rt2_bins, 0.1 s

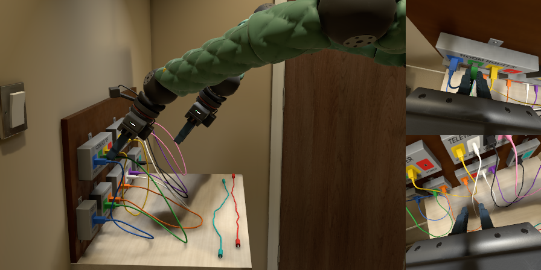R 873 14 1035, 60 -9 -80, -16 -99 0, 25. L 1024 195 1034, 60 -1 -80, -2 -100 0, 14. Base. Camera 759 1258 1300, 4 -98 -20, -100 -4 0

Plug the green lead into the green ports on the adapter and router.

0 128 128 128 128 128 128 197 131 128 128 128 128 128 254 128 128 128
